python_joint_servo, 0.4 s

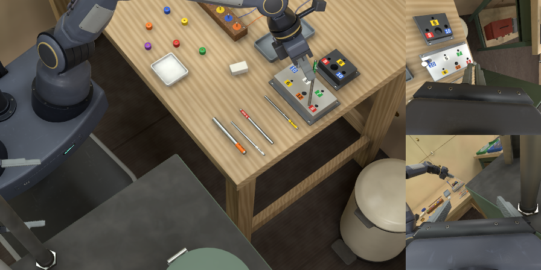R joints -12 -12 -12 128 66 45 96, 385 -94 238, 51 81 -28, 71 -58 -39, 110. L joints 6 26 -43 71 28 50 6, 546 549 139, 54 8 -84, 75 -49 44, 6. Torso joints 423. Camera 990 -159 1383, -36 30 -88, 70 72 -4
right.servo_j([-0.203, -0.212, -0.211, 2.238, 1.148, 0.783, 1.673])
right.gripper.move(0.110)
left.servo_j([0.102, 0.454, -0.756, 1.233, 0.493, 0.878, 0.102])
left.gripper.move(0.006)
torso.move(0.423)

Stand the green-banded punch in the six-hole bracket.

right.servo_j([-0.203, -0.213, -0.211, 2.239, 1.147, 0.784, 1.674])
left.servo_j([0.087, 0.562, -0.800, 1.099, 0.279, 0.872, -0.086])
left.gripper.move(0.000)
